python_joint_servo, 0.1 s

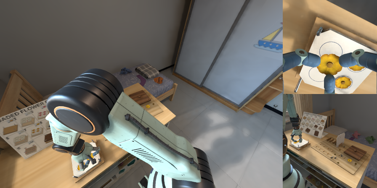R joints -41 35 110 -8 32 -35, 342 310 77, -1 -1 -100, 12 99 -1, 32, tips 0 -24 132, 21 12 132, -21 11 131. Torso joints 295. Base. Camera 36 161 751, 57 -43 -70, -60 -80 0
arm.servo_j([-0.711, 0.608, 1.911, -0.142, 0.551, -0.616])
arm.gripper.move(0.032)
arm.move_thumb(0.000, -0.024, 0.132)
arm.move_index(0.021, 0.012, 0.132)
arm.move_middle(-0.021, 0.011, 0.131)
torso.move(0.295)
base.move(0.000, 0.000, 0.000)

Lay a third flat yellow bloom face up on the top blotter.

arm.servo_j([-0.708, 0.647, 1.905, -0.149, 0.519, -0.611])
arm.gripper.move(0.017)
arm.move_thumb(0.000, -0.023, 0.132)
arm.move_index(0.018, 0.010, 0.130)
arm.move_middle(-0.017, 0.010, 0.129)
